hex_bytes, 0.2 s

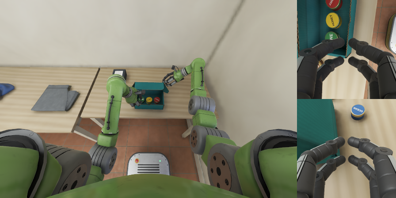R 136 588 559, -71 70 8, 16 5 99, 4, tips 19 -10 147, 18 10 147, -18 10 147, -18 -10 147. L -69 554 361, 28 92 28, 3 29 -96, 6, tips 19 10 146, 18 -11 146, -18 -12 146, -18 11 146. Base. Head 0 56. Camera 729, 0 83 56, 100 0 0

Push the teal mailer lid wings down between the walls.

79B6BD6F586E870733F97800800800800800800800800800800800800612756777716995773FFF80080B8088007FB8068007FA806800806806800800800800800
